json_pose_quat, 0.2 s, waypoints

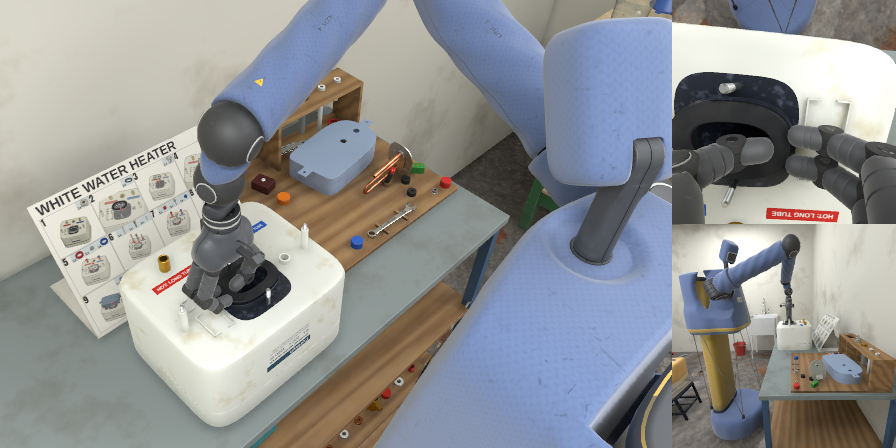R 543 140 219, 0 2 -100, -10 100 2, 12, tips 0 -21 159, 15 13 161, -15 13 161. Base. Camera -82 527 1113, 50 -52 -70, -67 -74 7
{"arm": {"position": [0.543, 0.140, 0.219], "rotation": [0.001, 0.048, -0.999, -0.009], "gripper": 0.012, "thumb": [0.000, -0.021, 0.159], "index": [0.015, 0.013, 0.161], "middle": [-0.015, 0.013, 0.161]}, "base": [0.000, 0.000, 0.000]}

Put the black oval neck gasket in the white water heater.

{"arm": {"position": [0.543, 0.139, 0.218], "rotation": [-0.001, 0.048, -0.999, 0.002], "gripper": 0.000, "thumb": [0.000, -0.016, 0.156], "index": [0.015, 0.008, 0.158], "middle": [-0.015, 0.008, 0.158]}, "base": [0.000, 0.000, 0.001]}
